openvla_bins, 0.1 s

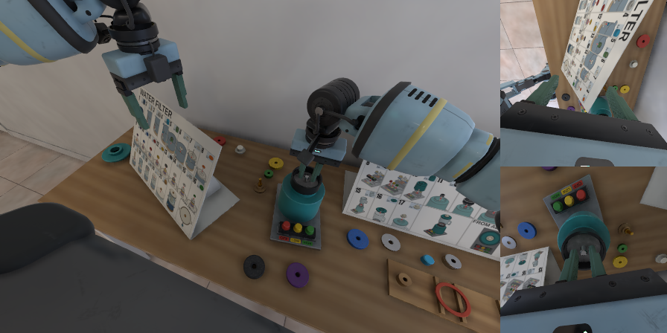R 151 22 512, 0 67 74, -93 -27 24, 21. L -182 -116 413, 0 68 74, 60 -59 54, 89. Base. Head 22 48. Camera 557, 0 -67 -74

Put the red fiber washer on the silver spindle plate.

132 124 118 128 128 128 42 128 128 128 128 128 128 207 128 128 128 128 128
